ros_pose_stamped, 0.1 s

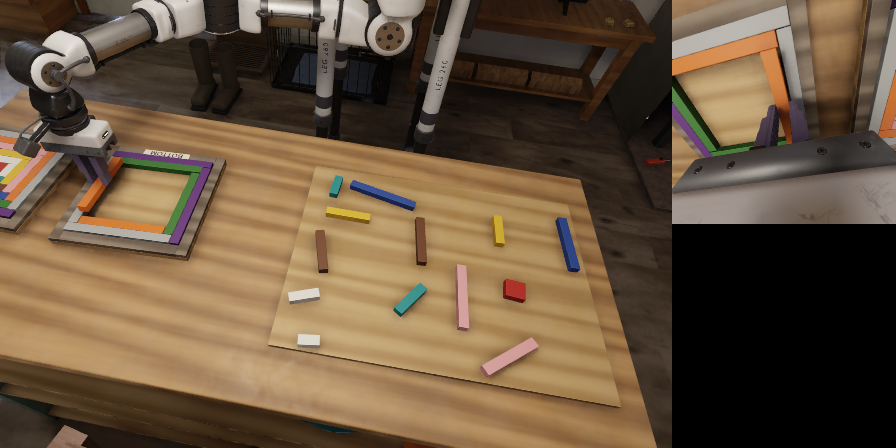R 660 -503 57, 5 2 -100, 6 -100 -2, 16. Base. Camera 1125 13 641, -61 -6 -79, -17 98 6
pose: {position: {x: 0.6604, y: -0.5030, z: 0.0567}, orientation: {x: -0.999, y: -0.030, z: -0.027, w: 0.009}}
gripper: {position: 0.0162}
base: {forward: 0.0000, left: 0.0000, turn_left: 0.000}

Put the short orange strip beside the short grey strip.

pose: {position: {x: 0.6614, y: -0.5025, z: 0.0537}, orientation: {x: -0.999, y: -0.030, z: -0.026, w: 0.006}}
gripper: {position: 0.0085}
